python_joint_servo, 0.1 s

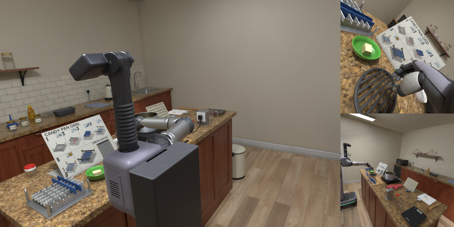R joints 128 87 50 95 -76 -43 -17, 513 -377 126, 14 5 -99, 94 32 15, 14, tips 13 26 104, 20 52 105, 5 53 105, -8 34 55. Torso joints 827. Base. Camera -494 485 657, 58 -78 -26, -81 -58 -8
arm.servo_j([2.229, 1.521, 0.873, 1.666, -1.334, -0.753, -0.290])
arm.gripper.move(0.014)
arm.move_thumb(0.013, 0.026, 0.104)
arm.move_index(0.020, 0.052, 0.105)
arm.move_middle(0.005, 0.053, 0.105)
arm.move_ring(-0.008, 0.034, 0.055)
torso.move(0.827)
base.move(0.000, 0.000, 0.000)

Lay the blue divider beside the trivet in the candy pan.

arm.servo_j([2.271, 1.789, 0.922, 1.992, -1.797, -0.881, 0.162])
